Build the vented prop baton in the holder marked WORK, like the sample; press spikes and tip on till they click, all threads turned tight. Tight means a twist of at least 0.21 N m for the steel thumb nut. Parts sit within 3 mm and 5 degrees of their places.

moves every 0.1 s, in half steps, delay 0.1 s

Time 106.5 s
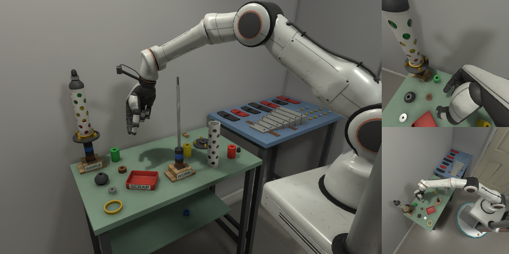C525 R439614470489590457460535585027t521533677i522601678m509562605r486557594l469556584e543512412

R464536462518536505500
R482540465519530510500
R495542467518526511500
R502542469518522511500
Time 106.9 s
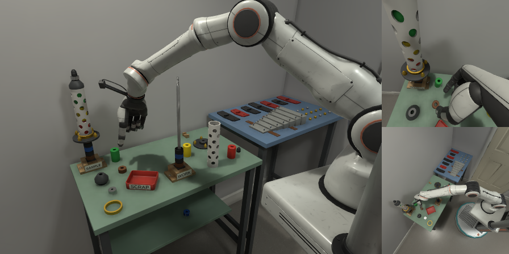C525 R431622464476593474483523596027t521533677i522601678m509562605r486557594l469556584e537511403

R506542471518520511500
R508542472515520511500
R507544475512520511500
R507544478514520509500
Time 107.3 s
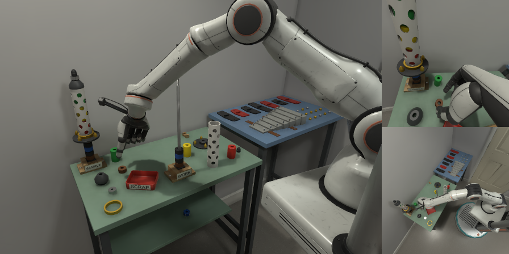C525 R431631460465593489497511599027t521533677i522601678m509562605r486557594l469556584e536509397

R505542482514518509500
R504540486512516511500
R503536495511512509500
R500528500508510506500
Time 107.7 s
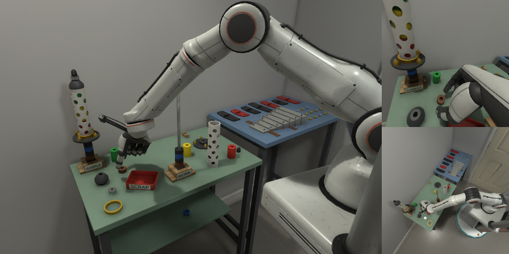C525 R432641457458591502509502600027t521533677i522601678m509562605r486557594l469556584e531513394

R500514503504506505500
R501504502
hold
R502498499
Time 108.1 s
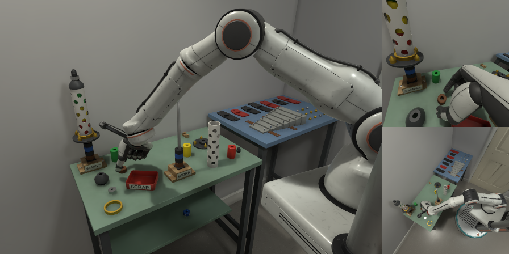C525 R431644458456590506512500599027t521533677i522601678m509562605r486557594l469556584e529517393

hold
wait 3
R501512513
R499526523t501504500i500496500
R499536520t501506500i500494500
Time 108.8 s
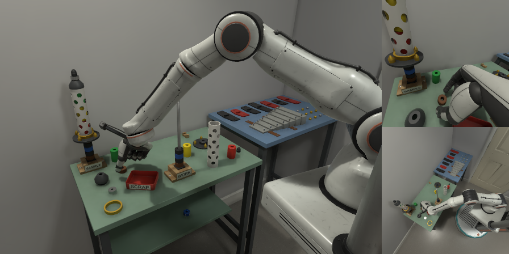C525 R431646460457590506512500599027t521533677i522601678m509562605r486557594l469556584e528518394

R499530511i500494500
R503520503t500505500i500493500
Rt500504500i500494500
R502498499t500505500i500493500
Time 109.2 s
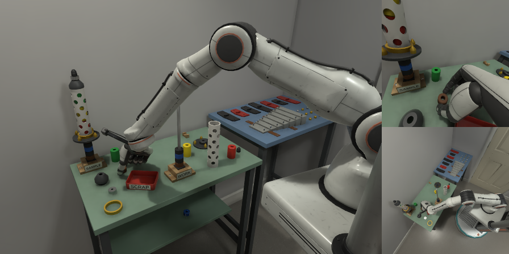C525 R430652462456590505512500599017t522539677i522594679m509562605r486557594l469556584e526523396

R502498499t500501499i500497499
Rt500506498i501492497m500500498r500500498l501500499
Rt501512497i502487496m500499495r500500496l501501496
R502494499t501517496i502485496m500500495r500500496
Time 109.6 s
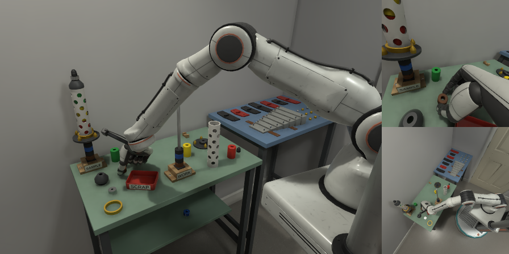C525 R430652462456590506512500599015t522539677i522590678m509562604r486557593l470556584e526524396

R502480499m500500495r500500496l501501496
R502460499m500500495r500500496l501501497
R503436497497496497500t502515496r500500496l501501497
R502420496496492495500m500500496r500501496l500501497
